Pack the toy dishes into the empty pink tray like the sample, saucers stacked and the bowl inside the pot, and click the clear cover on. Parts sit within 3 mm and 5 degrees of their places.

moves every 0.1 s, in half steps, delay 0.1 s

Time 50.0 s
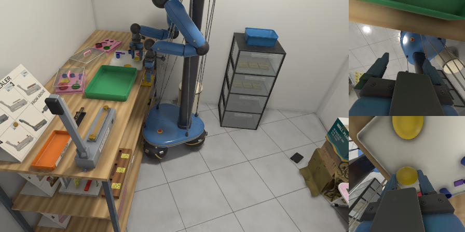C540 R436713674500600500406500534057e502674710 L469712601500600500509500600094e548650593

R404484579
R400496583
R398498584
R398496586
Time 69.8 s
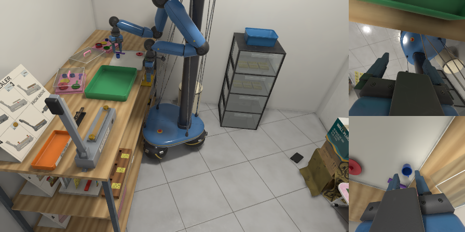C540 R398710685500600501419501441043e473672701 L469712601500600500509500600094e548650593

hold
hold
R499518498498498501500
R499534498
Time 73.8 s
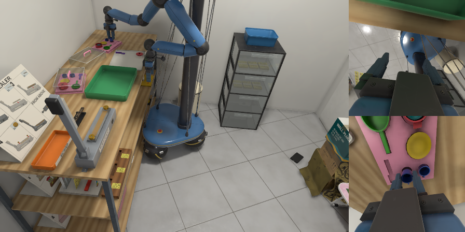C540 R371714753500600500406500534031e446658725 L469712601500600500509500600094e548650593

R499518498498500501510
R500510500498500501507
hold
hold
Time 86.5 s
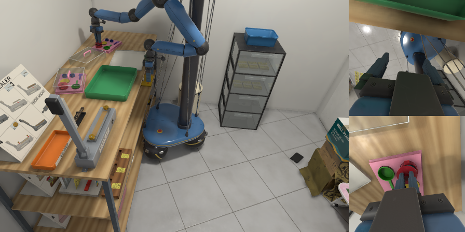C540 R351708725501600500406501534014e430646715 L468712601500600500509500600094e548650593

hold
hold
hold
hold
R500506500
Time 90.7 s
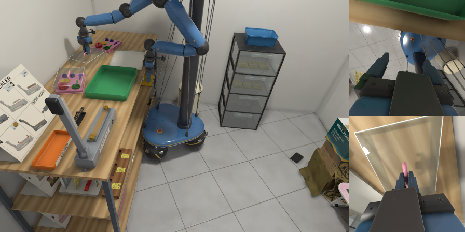C540 R345707667500600500408500539009e420630687 L469712601500600500509500600094e548650593

hold
hold
R501474502
R502448510
R511436539
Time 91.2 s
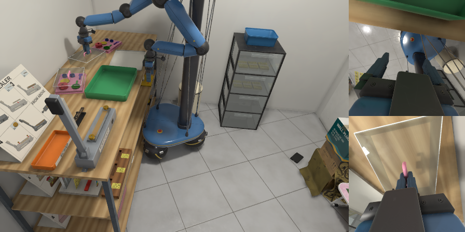C540 R345705667500600500408500538009e421632687 L468712601500600500509500600094e548650593

R521434569
R528454597499498498500
R531480617
R534498624501496497500
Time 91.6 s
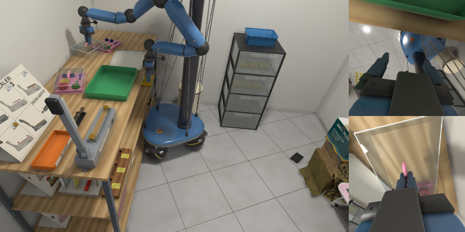C540 R350692684499600499407500538009e429645698 L469712601500600500509500600094e548650593

R535500626
R535500626502498499500
R534500624500498500500
R533500622500496500500
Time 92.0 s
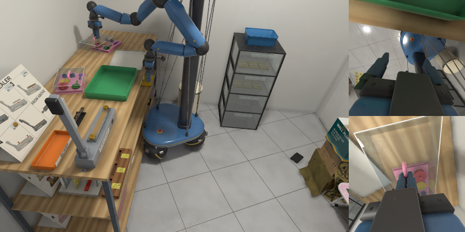C540 R357692708500600500407500536009e434651707 L468712601500600500509500600094e548650593

R533500620
R526500597
R518500566
R509500533
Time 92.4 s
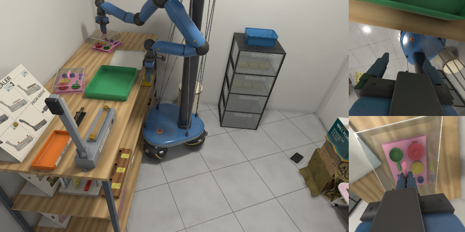C540 R364692735500600499406500534009e440654719 L469712601500600500509500600094e548650593

hold
R500498500
hold
R500500500
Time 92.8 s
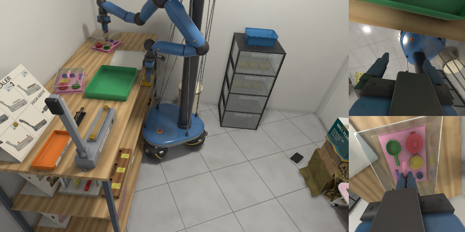C540 R365692737500600500406500534009e440654720 L469712601500600500509500600094e548650593

R500518500
R500540500
R500544500
R499538498
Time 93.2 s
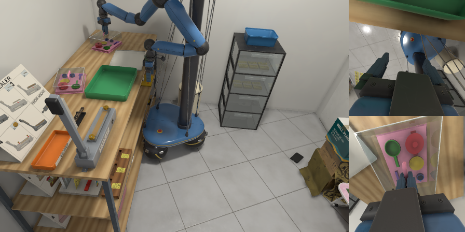C540 R365696737500600500406500534009e441655719 L469712601500600500509500600094e548650593

R502530499
R502522499
R500516500
R500516500
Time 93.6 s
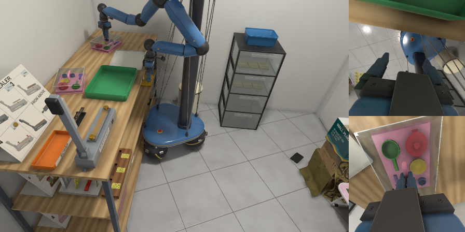C540 R365704737500600500406500534009e442656719 L469712601500600500509500600094e548650593

R500510500
hold
hold
R500504500
R500510500
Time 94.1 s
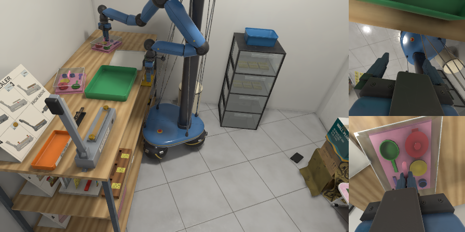C540 R365706737500600500406500534009e442656719 L469712601500600500509500600094e548650593

R500516500
R500520500
R502524499
R502526499
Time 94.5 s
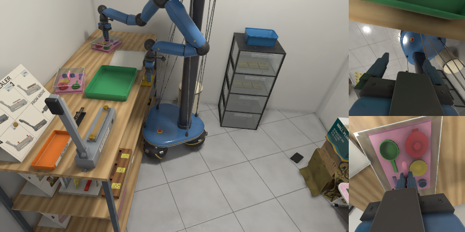C540 R365706737499600500406499534009e442656719 L469712601500600500509500600094e548650593

hold
hold
R502516499
R502508499
R502500499
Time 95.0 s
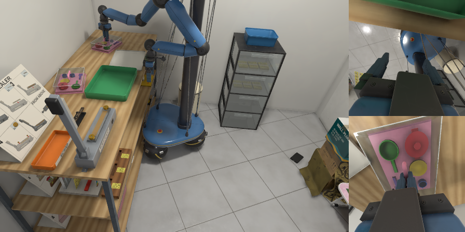C540 R365706737499600500406499534009e442656719 L469712601500600500509500600094e548650593

R502496499499498498500
R500492500
R500490500
hold
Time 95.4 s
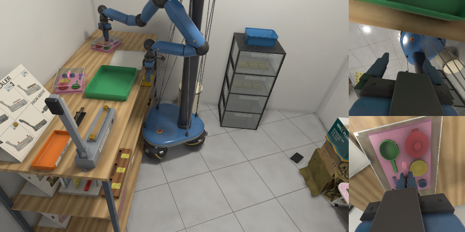C540 R365706737500600500406500534009e442656719 L468712601500600500509500600094e548650593

hold
hold
R500500500
R502504499500500500521
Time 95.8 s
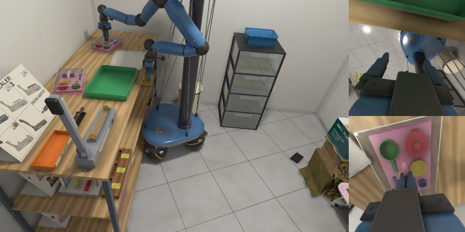C540 R365706737500600500406500534009e442656719 L468712601500600500509500600094e548650593

hold
hold
hold
hold
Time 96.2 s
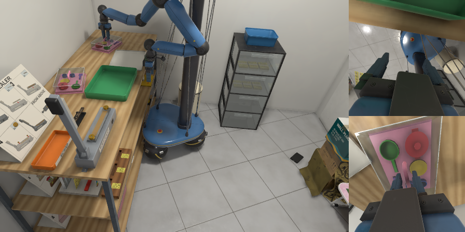C540 R365706737500600500406500534030e442656719 L469712601500600500509500600094e548650593

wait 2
R500490500
R500480500
R499468498
R500458500500500500513
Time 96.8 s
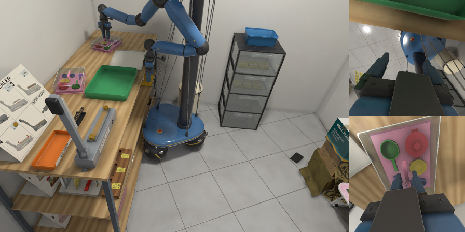C540 R365704737500600500406500534030e442656719 L469712601500600500509500600094e548650593

R504454509
R507454523500500500520
R514456551
R520462572
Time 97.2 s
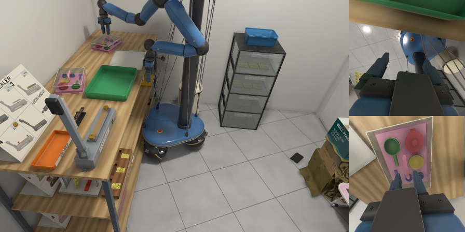C540 R366693741500600500406500534048e441654722 L469712601500600500509500600094e548650593

R520478567
R515490548
R508498525
hold
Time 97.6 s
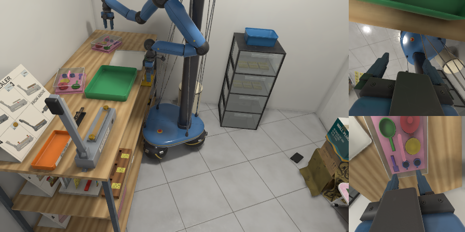C540 R370688754500600500406500534050e441654727 L469712601500600500509500600094e548650593

hold
hold
hold
hold
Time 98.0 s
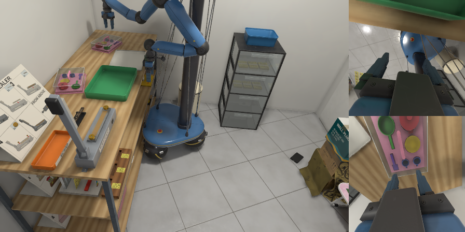C540 R370688754500600500406500534050e441654727 L469712601500600500509500600094e548650593

hold
hold
hold
hold
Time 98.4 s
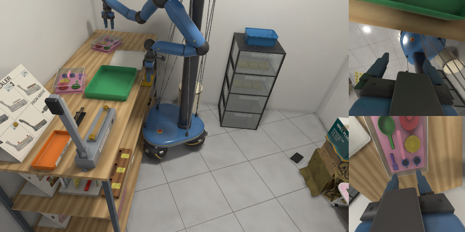C540 R370689754500600500406500534050e441654727 L469712601500600500509500600094e548650593

hold
hold
hold
hold
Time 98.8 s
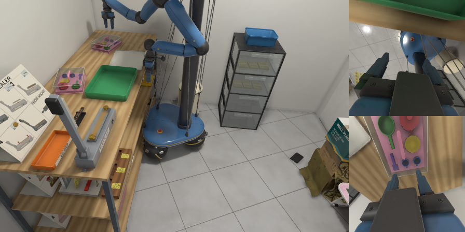C540 R370689754500600500406500534050e441654727 L469712601500600500509500600094e548650593

hold
hold
hold
hold
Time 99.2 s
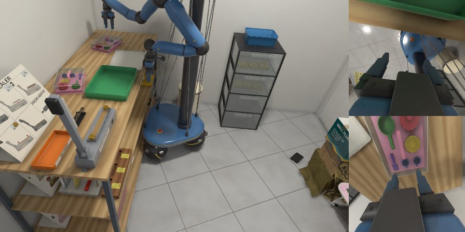C540 R370689754500600500406500534050e441654727 L469712601500600500509500600094e548650593

done
